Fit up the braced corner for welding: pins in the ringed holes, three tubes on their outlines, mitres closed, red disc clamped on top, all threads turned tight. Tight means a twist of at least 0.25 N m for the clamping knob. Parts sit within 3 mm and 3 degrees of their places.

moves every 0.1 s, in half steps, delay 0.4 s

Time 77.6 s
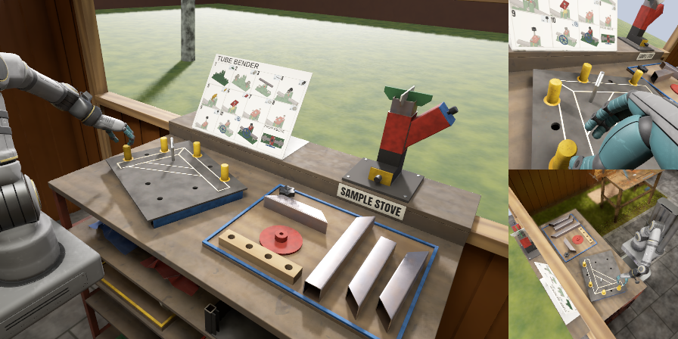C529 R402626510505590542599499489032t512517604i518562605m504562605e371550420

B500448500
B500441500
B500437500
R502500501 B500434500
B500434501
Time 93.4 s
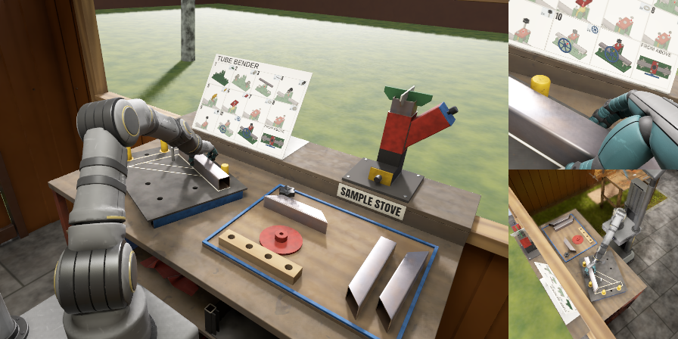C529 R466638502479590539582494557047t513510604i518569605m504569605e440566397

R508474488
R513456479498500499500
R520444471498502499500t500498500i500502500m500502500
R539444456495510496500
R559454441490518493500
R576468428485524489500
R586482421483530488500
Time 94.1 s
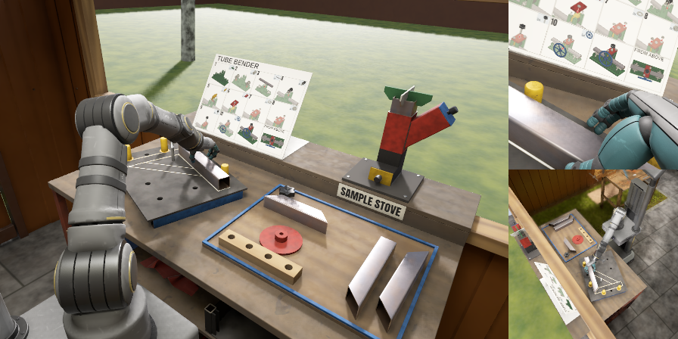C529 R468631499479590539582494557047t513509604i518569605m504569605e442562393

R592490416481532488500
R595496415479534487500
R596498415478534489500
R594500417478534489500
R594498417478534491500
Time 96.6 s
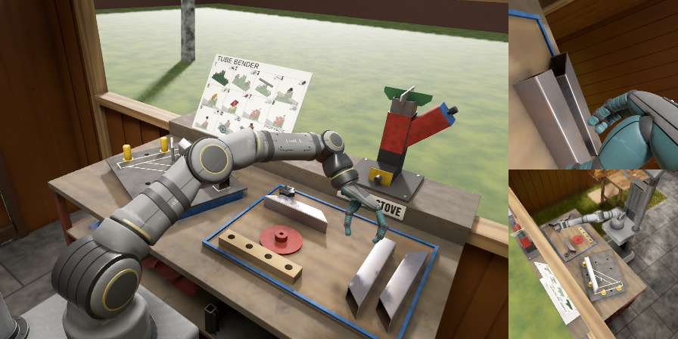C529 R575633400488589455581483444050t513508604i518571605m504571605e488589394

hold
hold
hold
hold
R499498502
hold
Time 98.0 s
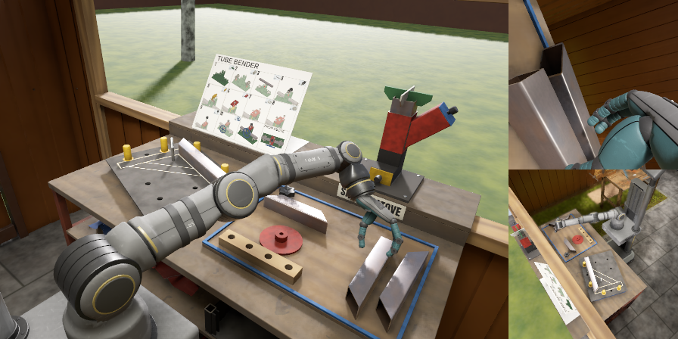C529 R577635398486588455579483442050t513508604i518571605m504571605e495597390

R495530484
R497520489
R498510493
hold
hold
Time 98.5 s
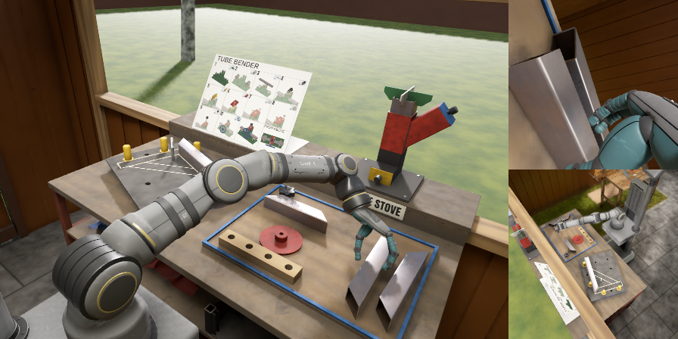C529 R575643394486588454579482442050t513508604i518571605m504571605e490592394

Rt500503500i500498500m500497500
Rt500509500i500492500m500491500
Rt500513500i500488500m500488500
Rt500512500i500488500m500499500
Rt500505499i500498499m500499499
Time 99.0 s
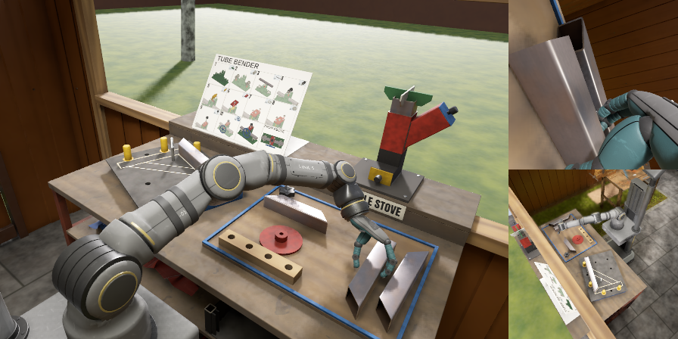C529 R575645393486588454579482442050t513508604i518570605m504570605e489592394

Rt502518495i500491497m500494497
Rt503530490i499482494m500489496
Rt503531489i499479494m500488496
Rt503532488i499477493m500485496
hold
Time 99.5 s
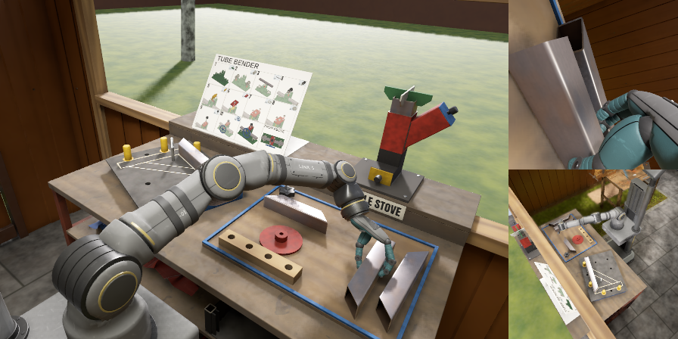C529 R574645393486588454579482442037t513516604i518564605m503566605e489592394

hold
Ri500477494
hold
hold
R500488500
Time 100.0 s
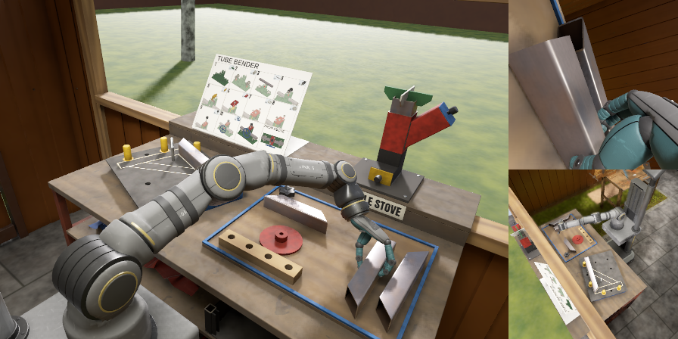C529 R575645393486588454579482442034t512518604i517564605m503565605e489592394

R500476500
R500452500
R500430500
R500406500500498500500
R500390500500496500500
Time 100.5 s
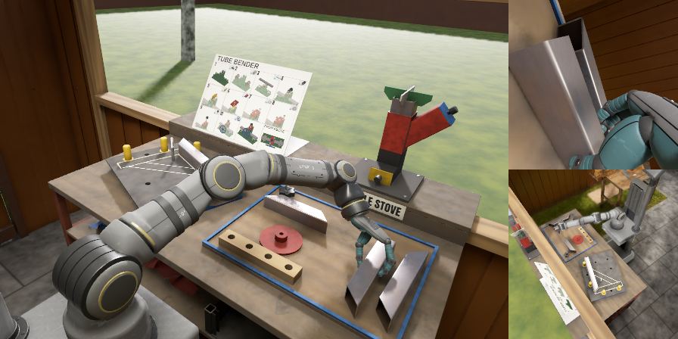C529 R575644393486588454579482442034t513517604i517563605m503564605e489591394

R499378497500496500500
R492374498500494500500
R480384502499490502500
R464400514499484504500
R440434535498472508500
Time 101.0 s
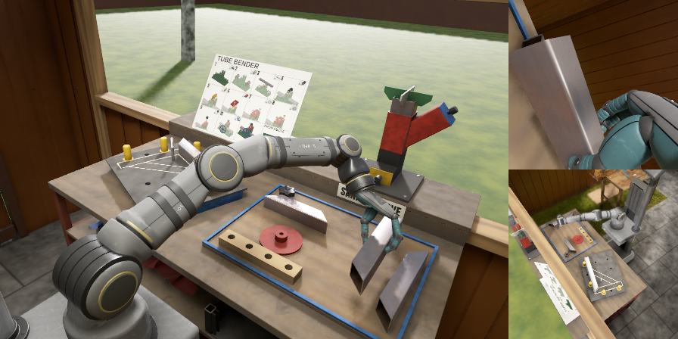C529 R575622393487588454580482443034t514517604i517563605m503564605e488584391

R418464558497460510500
R404488576494452511500t501533487m501488497
R400496582494448511500
R398498583496448511500
R397498580496448511500
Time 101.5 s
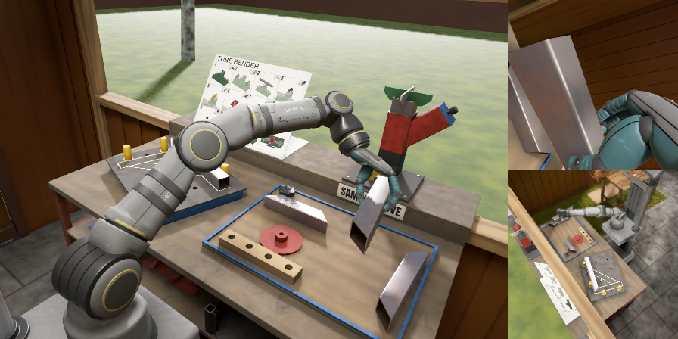C529 R565603399492587451590485459034t514517604i517563605m503564605e476569391

R397498580496450511500
R397498578497450510500
R397496578497450510500
R397496578499450510500
R397496578499450510500
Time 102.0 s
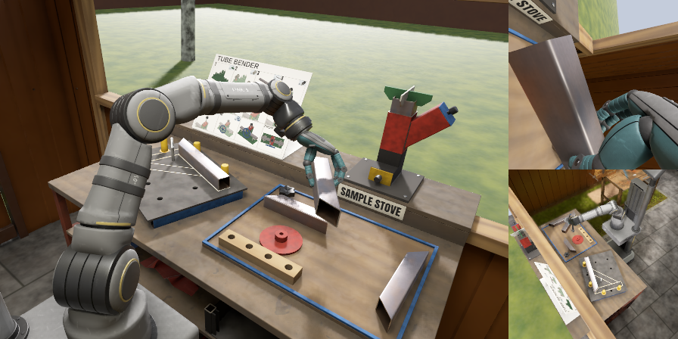C529 R541603418507585447600493500034t513517604i518563605m504564605e456556386

R398496576499450508500
R397496574500448506500
R397496574500448506500
R397498574500450506500
R396498576500450506500
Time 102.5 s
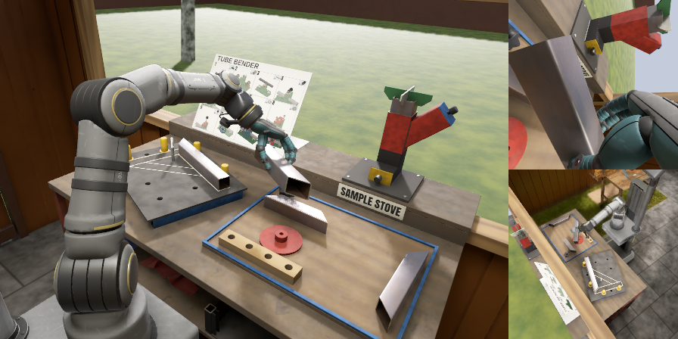C529 R517603437522585452591500541034t513517604i518563605m504564605e447551378

R398498576503450505500
R397496574503450505500
R399496573504450506500
R397496572504448506500
R399496573507448504500
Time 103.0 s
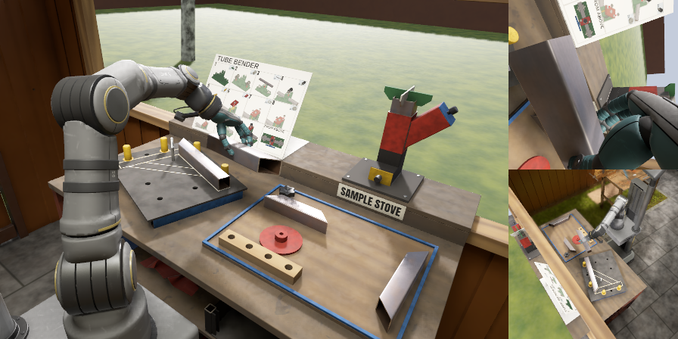C529 R492603456536586464566503575034t513517604i518563605m504564605e443550375

R399496573507448504500e481510515
R399496573507450504500
R399496573508450502500
R399496573510448503500
R401496573509448505500
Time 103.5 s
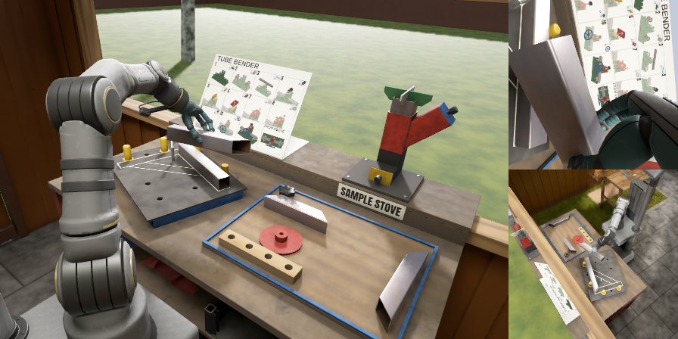C529 R468603475544588485529501596034t513517604i518563605m504564605e440551378

R402496571511448506500
R403496572511448504500
R403496572511448504500
R403498572511450504500
R416510566511454504500
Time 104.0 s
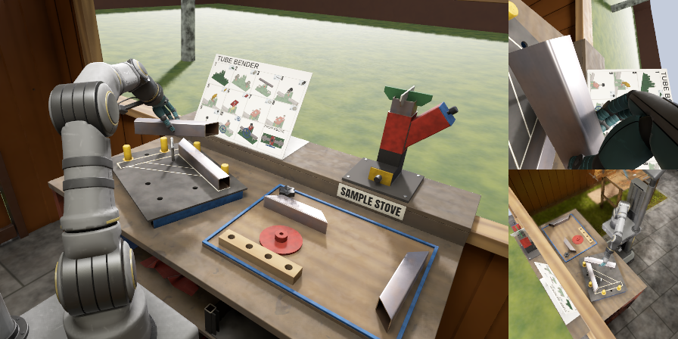C529 R444603493543590509488496599034t513517604i518563605m504564605e437556385

R430530553510462503500
R458564533508472502500
R481596515506484502500
R499616504504492501500
R503616499502494501500
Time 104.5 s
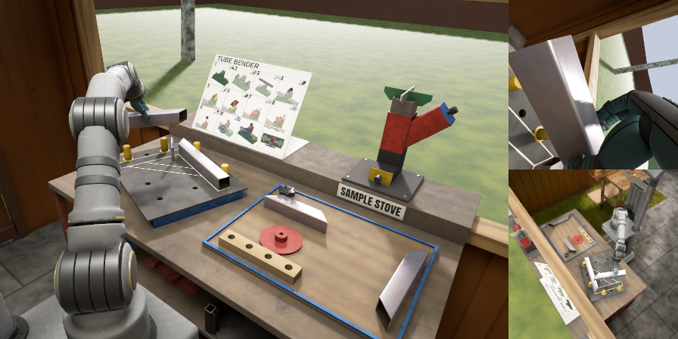C529 R422606510533589532451487587034t513517604i518563605m504564605e438566397

R503594497
R503566497
R501532496
hold
hold
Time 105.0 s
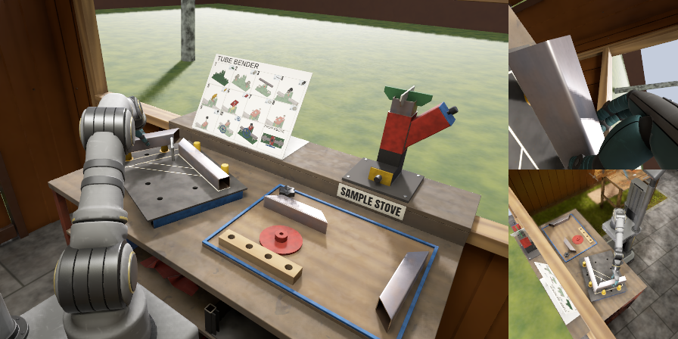C529 R419631512530588537444485581034t513517604i518563605m504564605e438572401

hold
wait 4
R503494497
hold
hold
hold
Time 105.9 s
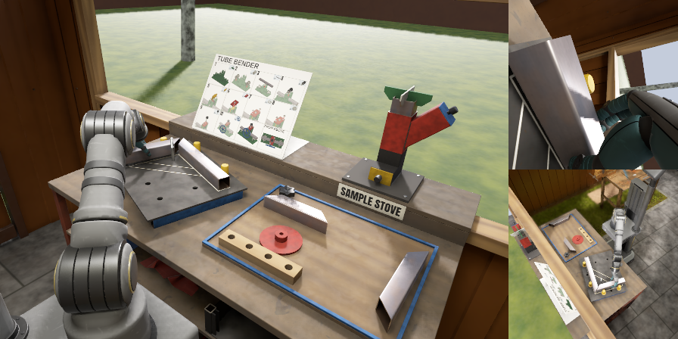C529 R419635512530588537444485581034t513517604i518563605m504564605e437573401

R500496500
R501498503503500499500
R502502507503500497500
R505506510
R506508513
R510506514t501533487
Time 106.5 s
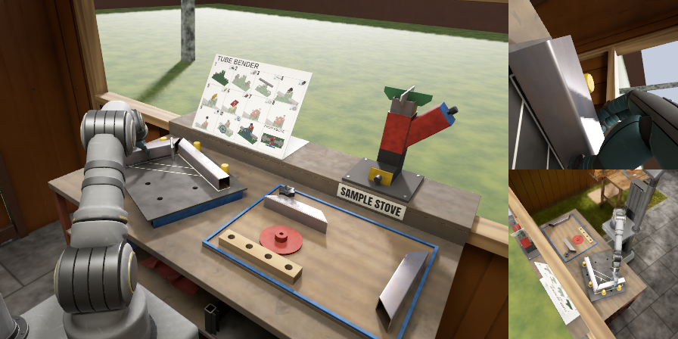C529 R419635512530588537444485581034t513517604i518563605m504564605e437573401

R509504511
R508500509
R504498506
R504498506
R505496504
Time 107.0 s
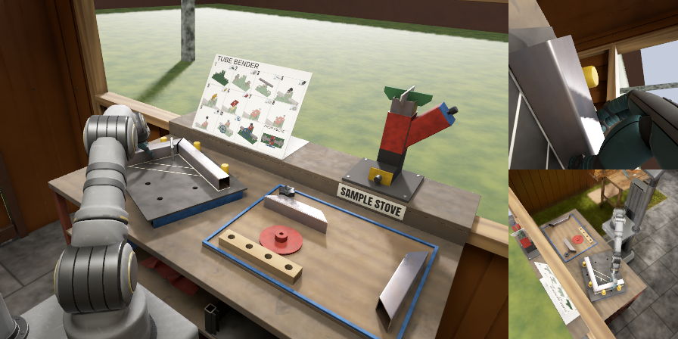C529 R421638516531587538444485581034t512517604i518563605m504565605e438577404

R505496504
hold
hold
hold
hold
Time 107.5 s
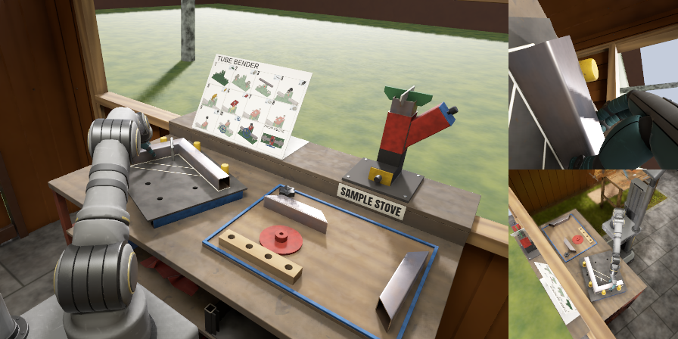C529 R422638517531587538444485581034t512517604i518563605m504564605e438578405

R501496498
hold
hold
R499496497
hold
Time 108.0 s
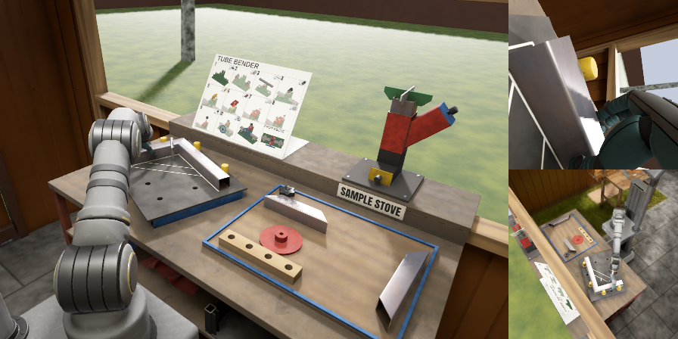C529 R422638517531587538444485581034t512516604i518563605m504564605e439579405

R497496497
R497496495
hold
R499496497
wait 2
R501498498t502526492i500484496m500491498
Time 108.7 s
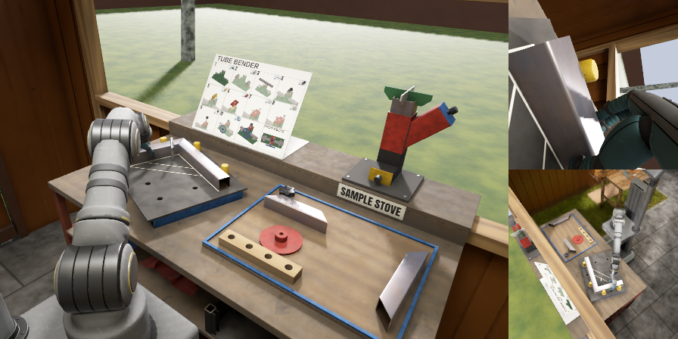C529 R421638517531587538444485581034t512516604i518563605m504564605e438578405

Rt500509498i500494499m500497499
Rt500499500i500501500m500501500
Rt500499500
Rt500499500i500502500m500502500
Rt500499500i500502500m500503500
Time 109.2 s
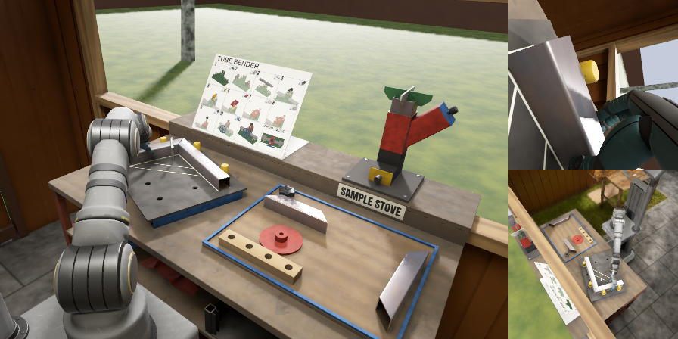C529 R421638517531587538444485581035t513516604i518563605m504564605e438578405

Rt500495500i500506500m500506500
Rt500494500m500504500
R502500501t500497500i500502500m500501500
Rm500499500
Rt500501500
Rm500499500
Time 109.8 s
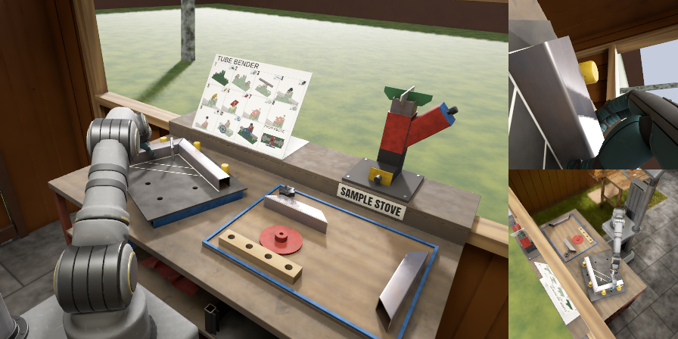C529 R421638517531587538444485581045t512511604i518568605m504569605e438578405

hold
Rt500501500
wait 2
R498488493
R494474487
R490456480
R491442476497504501500t500498500i500502500m500502500
R508434475493518510500
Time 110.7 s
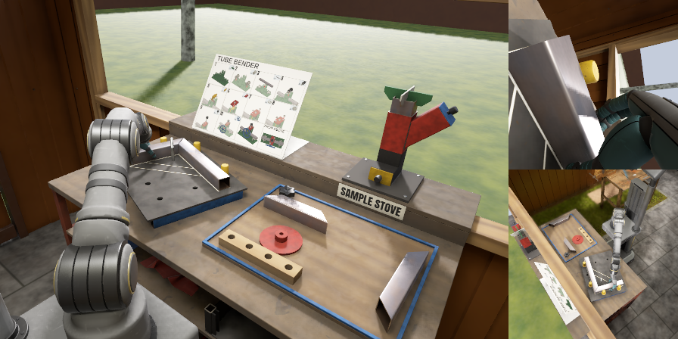C529 R421638517531587538444485581047t512510604i518569605m504569605e438578405

R533432477488534519500
R557436480485548529500
R571444481483556534500
R579462481486562537500
R582480480490562539500
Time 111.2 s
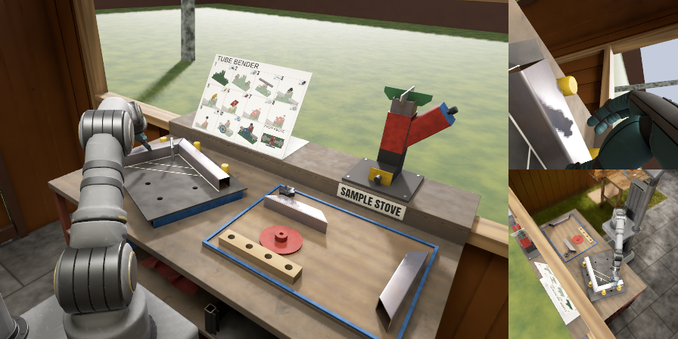C529 R420627512530589533450485585049t512508604i518570605m504570605e437570399

R580490479494562540500
R581498478497562541500
R581504478502562540500
R581512476507562538500
R579522475513562538500
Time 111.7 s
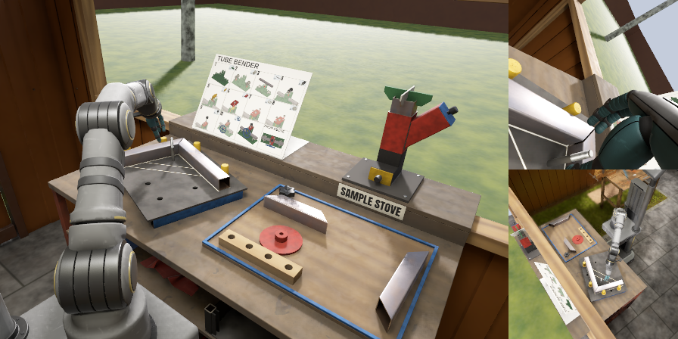C529 R437618507512598513498487599050t512508604i518570605m504571605e440566396

R577532474516562537500
R577534474521560534500
R574534473521558532500
R562528478519550525500
R545522483515538518500
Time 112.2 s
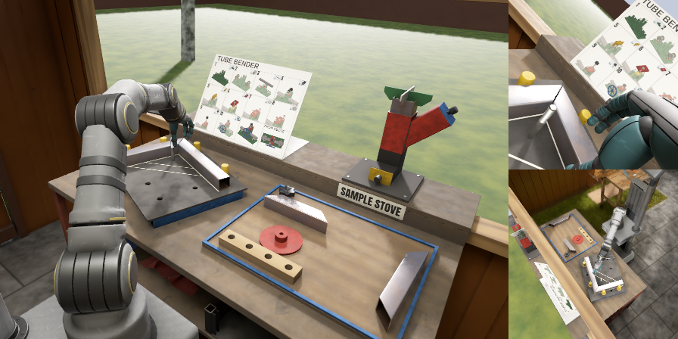C529 R454621501487597518551491586050t512508604i518570605m504571605e441561392

R526512491
R512504495503508503500
hold
hold
hold
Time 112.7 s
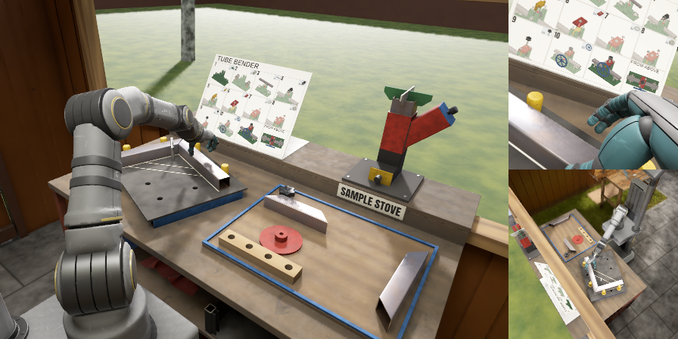C529 R468627497478589540581494558050t512508604i518570605m504571605e439560390

hold
R500500500
R500502500
hold
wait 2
R502504501
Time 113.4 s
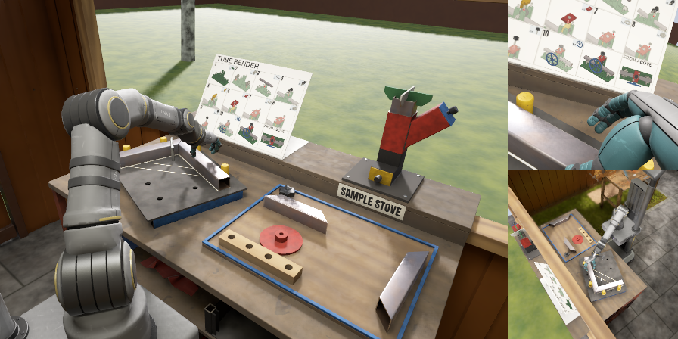C529 R469628497478589541582495556050t512508604i518570605m504571605e438560391

R501510503
R498520508
R494528511
R493536515
R493536515
R494530513
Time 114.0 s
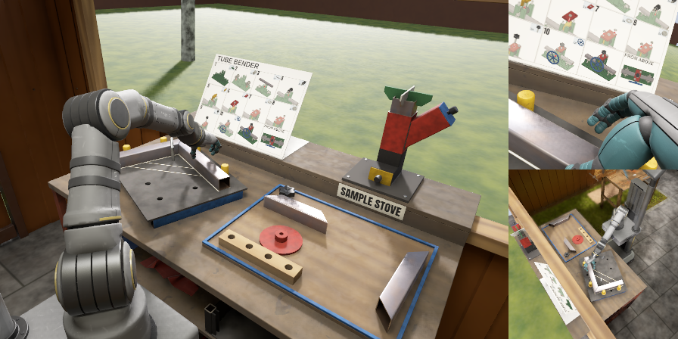C529 R468630498478589541582494556050t512508604i518570605m504571605e438561392

R495522509
hold
hold
R503500499
Rt500506500i500494500m500494500
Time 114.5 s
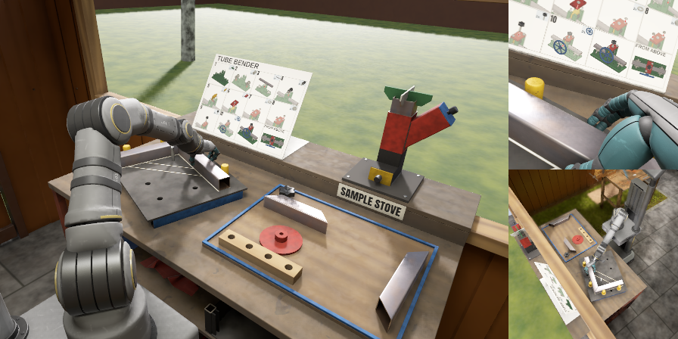C529 R467637501478589540582495556050t512508604i518570605m504571605e437566396

Rt500512500i500489500m500489500
Rt500512500i500488500m500488500
Rt500502500i500498500m500499500
Rt501514497i499492498m500497498
Rt503528492i499484496m500493497
Rt503534488i499479494m500489496
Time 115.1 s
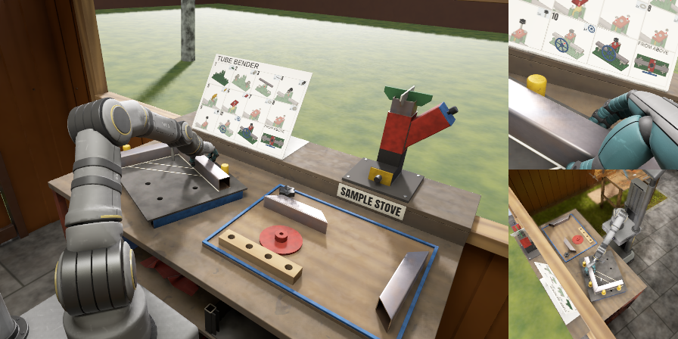C529 R466638501478589541582495556037t512514605i518564605m504564606e437567397

hold
Rt504534487i500476492m500487496
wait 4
R500498500
R499498502
R499498504
R499498504
R499498502
R499498502
hold
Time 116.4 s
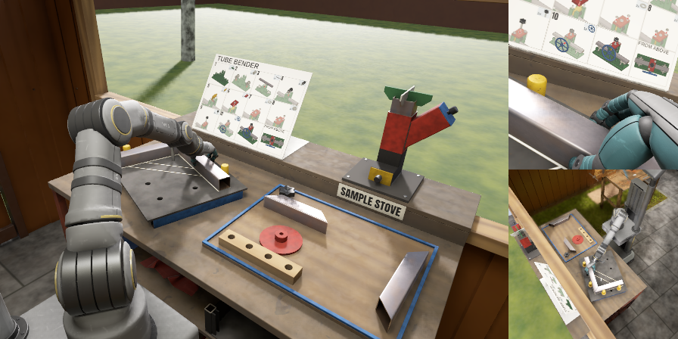C529 R466638501478589540582495556034t513516604i518563605m503563605e436567397

hold
hold
Rt501518496i499488498m500493499
Rt499500500i500499500m500499500
Rt500499500i500501500m500501500
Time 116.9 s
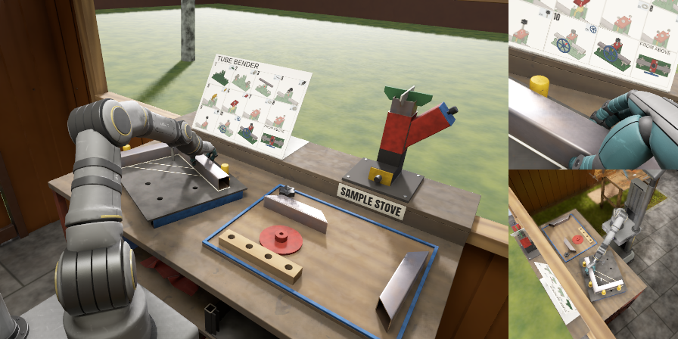C529 R466638502478589540582495556034t513516604i518563605m503563605e436567397

Rt500499500i500501500m500502500
Rt500499500i500502500m500502500
Rt500498500i500502500m500503500
Rt501493500i500506500m500505500
Rt501495500i500505500m500503500
Rt500498500i500502500
Ri500499500
hold
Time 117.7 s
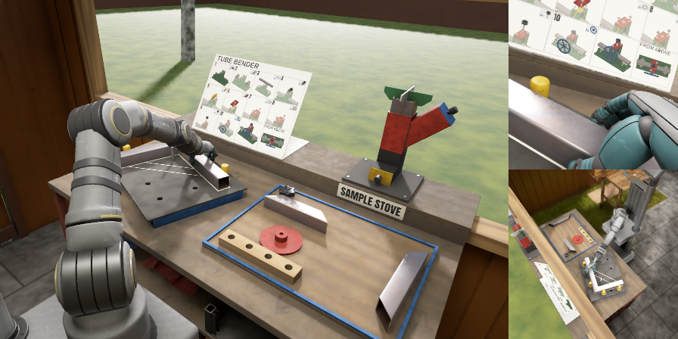C529 R466638502478589541582495556043t512511605i518567605m503568606e436567397

Rt500501500
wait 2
Rt500505500i500494500m501494500
Rt500511500i500489500m501488500
Rt500512500i500489500m500489500
Rt500503499i500498499m500499499
Rt501516496i499491497m500497497
Rt503529491i499482495m500492496
Rt503533488i499478493m500489496
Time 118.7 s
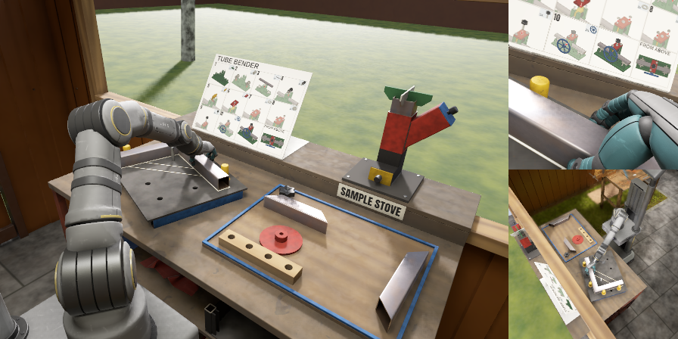C529 R466638502478589541582494556036t513514605i518563606m503563606e436567397

Rt503534488i499476493m500487496
Rt503533488m500486496
hold
R503498497
hold
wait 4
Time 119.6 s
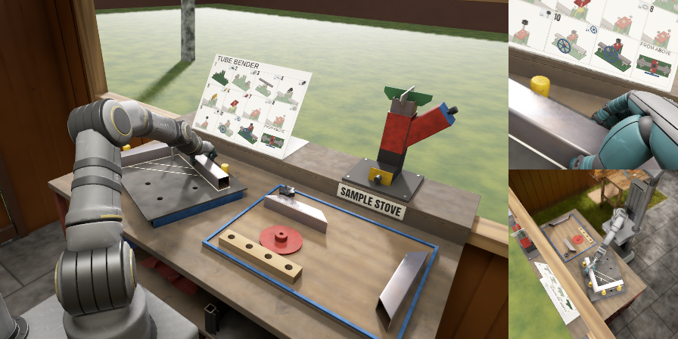C529 R466638502478589541582495557034t512516604i517563605m503563605e436567397

Rt502526492i500482495m501490497
Rt501509498i500494499m500497499
Rt500499500i500501500m500501500
R501498498t500499500
Rt500499500i500502500m500502500
Rt500499500i500502500m500502500
Rt500494500i500505500m500506500
Ri500505500
Rt500497500i500503500m500502500
Ri501500500m501500500
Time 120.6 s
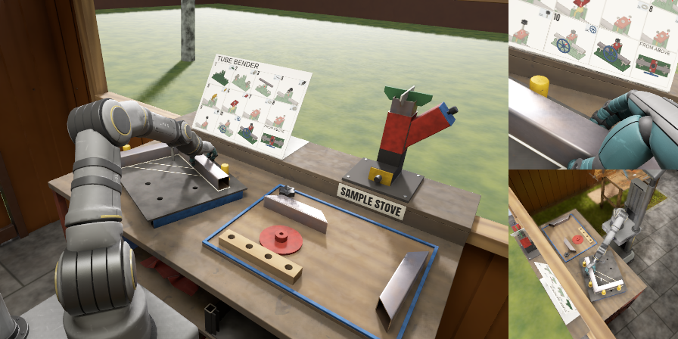C529 R466638502478589541582495557040t512513604i517565605m503565605e436567397

Ri500499500
Rt501501500
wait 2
R504490495
R507478490
R512460481500502500500
R520448471t500498500i500502500m500502500
R536446455499508502500
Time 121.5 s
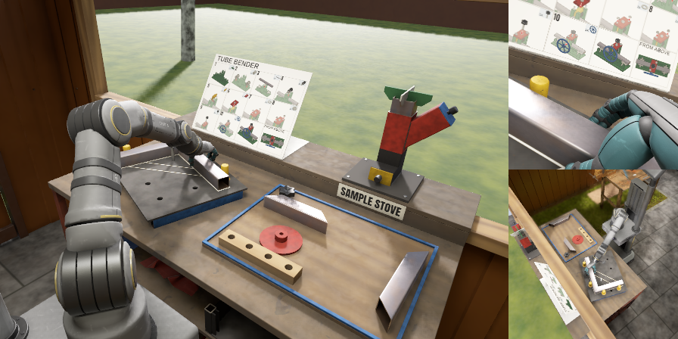C529 R466638502478589541582495556047t513509604i517569605m504569605e436567397

R552452441499514502500
R570462426499520504500
R583468417497524503500
R589474411497526503500
R590478409497528503500
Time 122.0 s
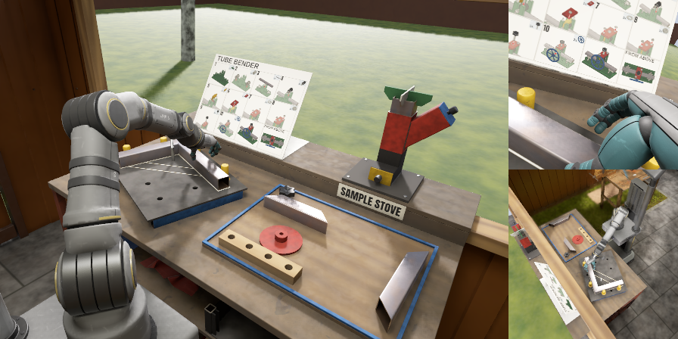C529 R471628495479589541584495554050t513508604i517570605m504571605e438559389

R590486409499528504500
R592492410499530504500
R592498410497528503500
R592500410496528505500
R592500410499528504500
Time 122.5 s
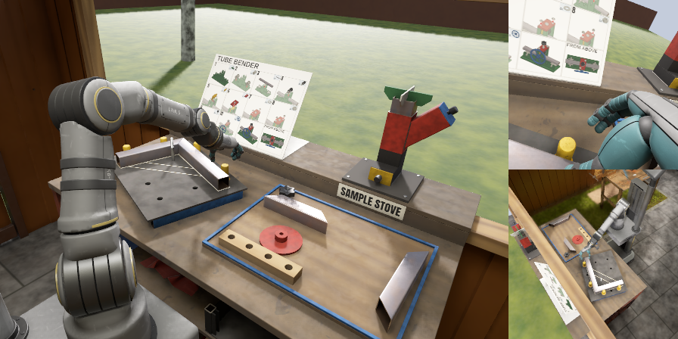C529 R490621475485589544593498536050t513508604i517571605m504571605e440551377

R592500410499530504500
R590500409499528504500
R590500409499528504500
R592500410499528504500
R592500410499530504500
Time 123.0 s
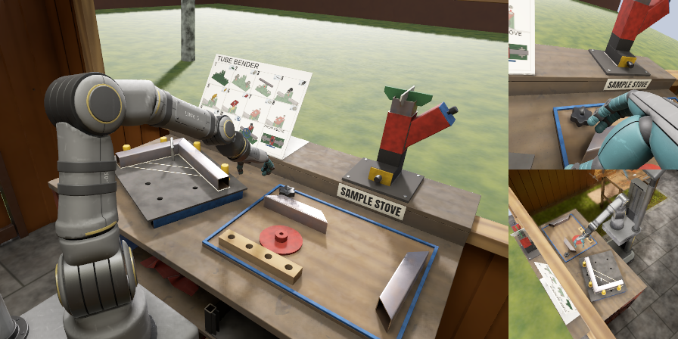C529 R512621453493589546599501513050t513508604i517571605m504571605e445547370

R592500410499530504500
R590500409501528504500
R592500410501528504500
R592498410501528504500
R591500412499528504500
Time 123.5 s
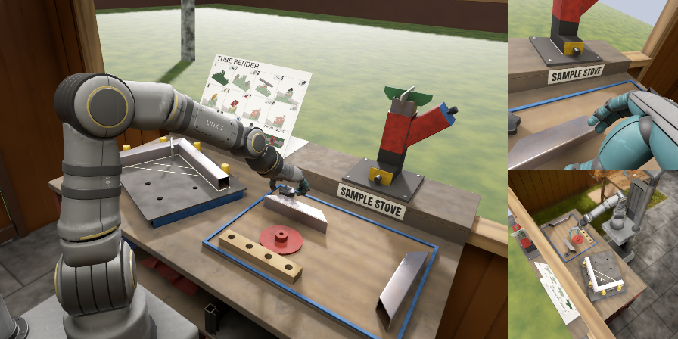C529 R533621431500589546599505489050t513508604i517571605m504571605e450547367

R591500412501528504500
R591504412501528503500
R590508409501528503500
R587522412501528503500
R584536416501528503500
